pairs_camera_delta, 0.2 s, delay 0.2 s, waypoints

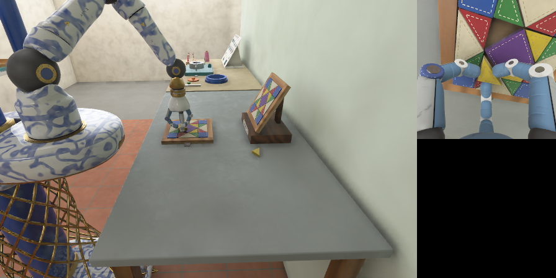R -119 -45 982, 1 87 49, 97 10 -21, 21, tips 0 -18 132, 16 9 132, -16 9 132. Base. Camera 470, -1 -87 -49

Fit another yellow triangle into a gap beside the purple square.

position x=+1 y=+10 z=+5 rotation rx=-1.5 ry=-0.4 rz=+0.7 grip=-15 thumb thumb_x=+0 thumb_y=+1 thumb_z=-1 index index_x=-3 index_y=-1 index_z=-2 middle middle_x=+3 middle_y=-1 middle_z=-1 | base forward=+0 left=+0 turn_left=+0.0
